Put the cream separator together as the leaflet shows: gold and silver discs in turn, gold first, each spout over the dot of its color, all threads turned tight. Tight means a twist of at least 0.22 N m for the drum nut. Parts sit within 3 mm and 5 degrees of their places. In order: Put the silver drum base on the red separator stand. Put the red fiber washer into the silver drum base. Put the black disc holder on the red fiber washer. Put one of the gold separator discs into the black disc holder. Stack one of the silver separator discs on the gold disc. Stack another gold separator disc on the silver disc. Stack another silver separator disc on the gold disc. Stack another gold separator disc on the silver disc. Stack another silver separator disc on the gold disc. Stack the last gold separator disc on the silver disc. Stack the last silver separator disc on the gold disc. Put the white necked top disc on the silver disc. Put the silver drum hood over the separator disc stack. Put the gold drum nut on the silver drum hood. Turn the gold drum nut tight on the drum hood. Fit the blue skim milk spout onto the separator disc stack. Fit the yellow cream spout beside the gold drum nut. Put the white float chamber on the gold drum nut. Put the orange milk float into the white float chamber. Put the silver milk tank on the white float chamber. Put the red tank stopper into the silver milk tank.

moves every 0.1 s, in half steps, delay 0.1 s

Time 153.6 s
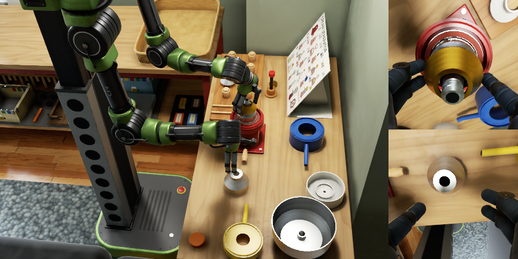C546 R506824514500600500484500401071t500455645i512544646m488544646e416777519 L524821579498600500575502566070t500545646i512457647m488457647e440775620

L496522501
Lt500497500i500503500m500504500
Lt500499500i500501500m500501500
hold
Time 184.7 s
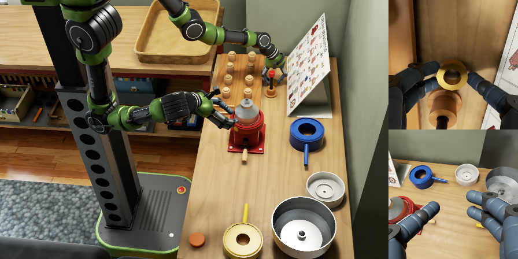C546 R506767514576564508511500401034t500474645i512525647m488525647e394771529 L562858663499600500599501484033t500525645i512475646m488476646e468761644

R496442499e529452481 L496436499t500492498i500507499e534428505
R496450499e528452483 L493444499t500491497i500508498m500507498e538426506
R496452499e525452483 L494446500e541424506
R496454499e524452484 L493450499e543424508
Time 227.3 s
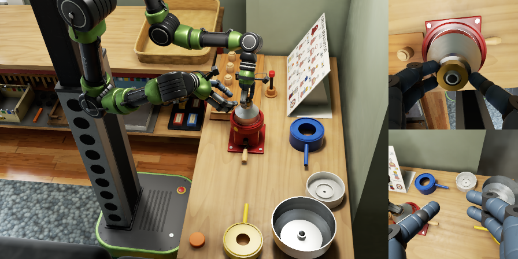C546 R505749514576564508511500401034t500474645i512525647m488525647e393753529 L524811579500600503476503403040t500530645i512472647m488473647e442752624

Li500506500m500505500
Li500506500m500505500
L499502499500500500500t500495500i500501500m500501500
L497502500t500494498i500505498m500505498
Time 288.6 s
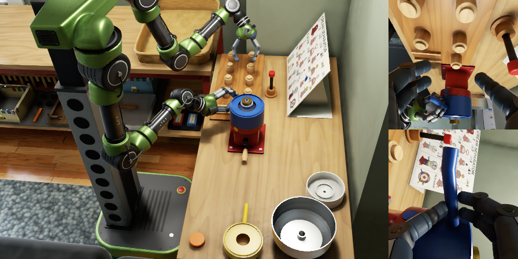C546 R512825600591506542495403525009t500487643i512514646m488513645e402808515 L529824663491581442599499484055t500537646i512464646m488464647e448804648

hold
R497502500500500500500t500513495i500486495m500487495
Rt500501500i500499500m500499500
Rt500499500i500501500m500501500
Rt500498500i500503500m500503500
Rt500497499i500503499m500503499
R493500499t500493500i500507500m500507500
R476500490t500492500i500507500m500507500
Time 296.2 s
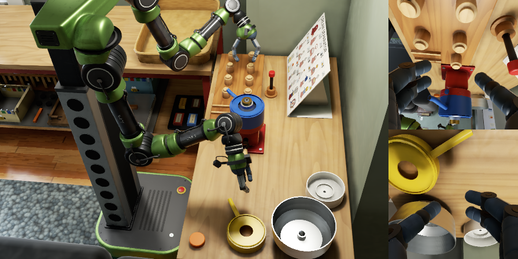C546 R516828491525596490508508599032t500475645i512524647m488524646e421807520 L529824663491581442599499484055t500537646i512464646m488464647e448804648

hold
R500518480503508506500t500498500i500502500m500502500
R501536459506516511500t500490500i500510500m500511500
R506560436510528521500t500490500i500510500
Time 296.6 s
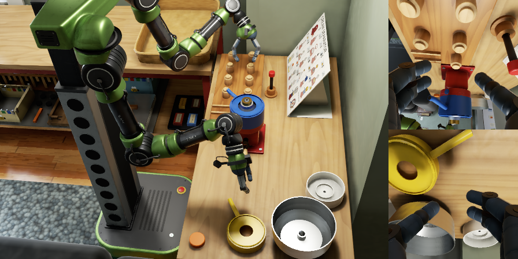C546 R516829490523597491509507599036t500473645i512526647m488526646e421807520 L529824663491581442599499484055t500537646i512464646m488464647e448804648

R507576424513536527500i500508500 L497500497
R507586421516538529500
R505586429516536527500
R502580452513526518500
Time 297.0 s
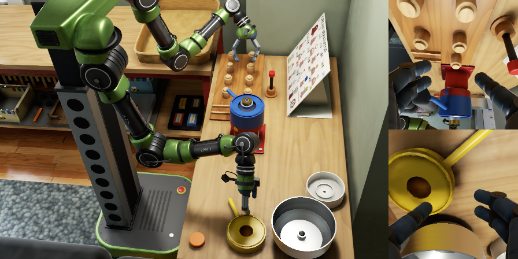C546 R518842477507600496528502596054t500464645i512535647m488535646e432805517 L529824662491581442599499484055t500537646i512464646m488464647e448804648

R498570473507516510500
R497564492
R496554499
R497538500
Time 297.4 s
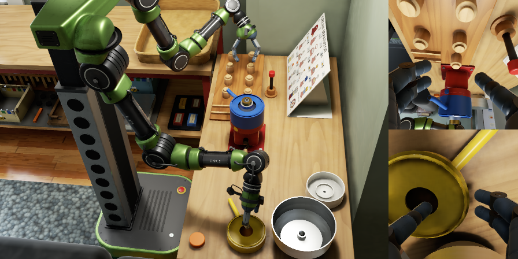C546 R518854473500600500537500593054t500464645i512535647m488535646e438803513 L529824662491581442599499484055t500537646i512464646m488464647e447804648

R497520500
hold
hold
hold
hold
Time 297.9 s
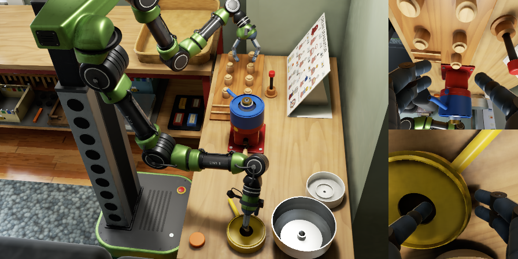C546 R518858473500600500537500593054t500464645i512535647m488535646e438803513 L529824662491581442599499484055t500537646i512464646m488464647e448804648

Rt500508500i500491500m500492500
Rt500503500i500498500m500498500
Rt500512498i500491498m500491499
Rt500505500i500494500m500495500
Rt500501500i500495500
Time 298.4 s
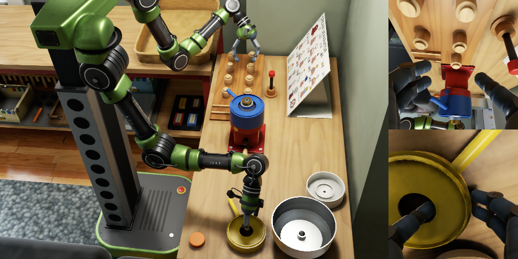C546 R518858473500600500537500593044t500470645i512530647m488531646e438803513 L529824662491581442599499484055t500537646i512464646m488464647e448804648

Rt500506499i500496499m500496499
R496502499t500517495i500488497m500488497
Rt500527490i500481494m500481495
Rt500526489i500480493m500480494
Rt500526490i500478493m500479494
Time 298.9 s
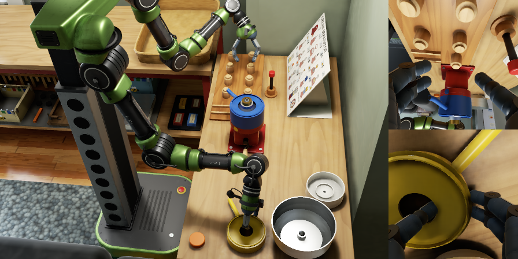C546 R518858473500600500537500593037t500473645i512527646m488528646e438803513 L529824662491581442599499484055t500537646i512464646m488464647e448804648

hold
hold
Rm500478493
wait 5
R497496500
R497486500
R497476500
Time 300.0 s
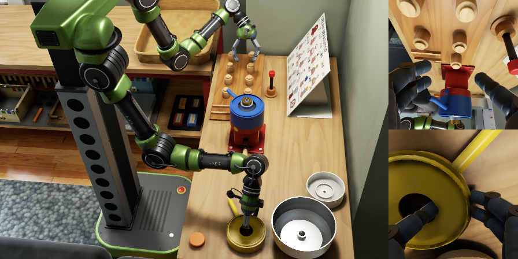C546 R518858473500600500537500593036t500474644i512527646m488528646e438803513 L529824662491581442599499484055t500537646i512464646m488464647e448804648

R497472500
R497476500
R497484500
hold
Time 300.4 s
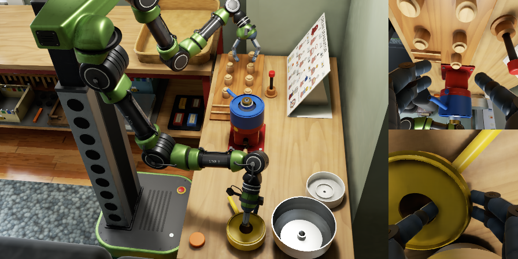C546 R518854473500600500537500593036t500474644i512527646m488528646e438803513 L529824662491581442599499484055t500537646i512464646m488464647e448804648

hold
hold
R496484504500492500500
R496466513500486500500
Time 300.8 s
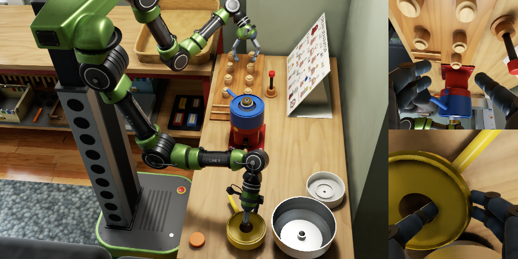C546 R518853473500600500537500593036t500474644i512527646m488528646e438803513 L529824662491581442599499484055t500537646i512464646m488464647e448804648

R495446528500476500500
R495438543500470500500
R495434559500464500500
R494436569501458501500
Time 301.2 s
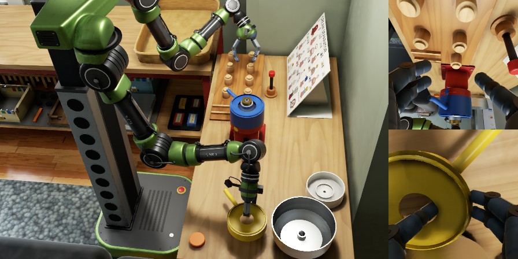C546 R518844478500600500523500597036t500474644i512527646m488528646e436804515 L529824662491581442599499484055t500537646i512464646m488464647e448804648

R494438575501456501500
R494442578501456501500
R493446576500456500500
R494448575500454500500
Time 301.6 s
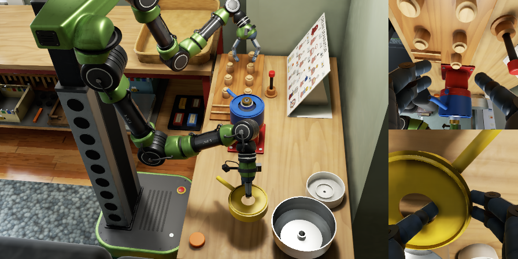C546 R517833491500600500498500600036t500474644i512527646m488528646e433805518 L529824662491581442599499484055t500537646i512464646m488464647e448804648

R494452575500454500500
R494456575501456501500
R494458575501456501500
R495458574501456501500
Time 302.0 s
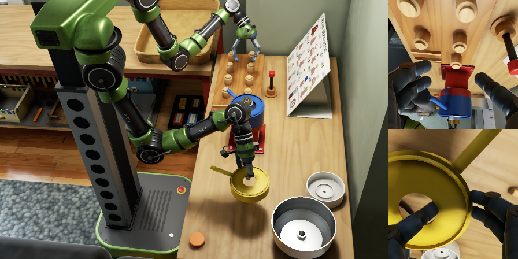C546 R516825504499600500471500596036t500474644i512527646m488528646e430806521 L529824662491581442599499484055t500537646i512464646m488464647e448804648

R495460574500454500500
R494460572501456499500
R493462574501456499500
R493462574501456501500
